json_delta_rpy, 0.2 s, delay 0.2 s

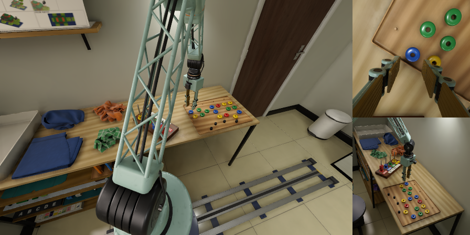R -398 -595 89, 1 1 -100, -42 91 0, 50. Base. Head -108 44. Camera -46 131 727, -22 -68 -69, -95 31 0

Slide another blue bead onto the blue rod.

{"arm": {"position": {"x": -1.0, "y": 0.0, "z": -4.4}, "rotation": {"roll": 0.1, "pitch": 0.0, "yaw": -3.4}}}
